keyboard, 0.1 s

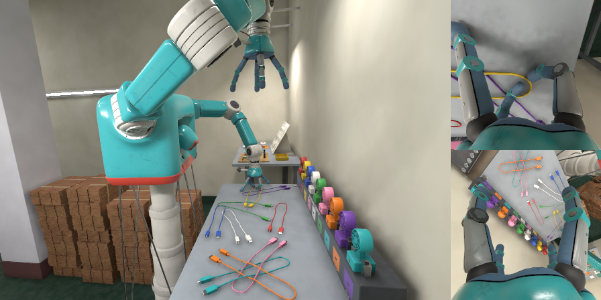R 95 -45 654, 0 100 0, 5 0 100, 126, tips 0 -73 123, 72 0 123, 0 72 123, -72 0 123. L 146 467 1218, 0 100 0, -49 1 87, 13, tips 0 13 110, 93 0 111, 0 -13 111, -96 0 108. Base. Camera 465, -1 19 98, 100 5 0

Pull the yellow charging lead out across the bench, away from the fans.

L> x1 thumb 0 -2 0 middle 0 2 0
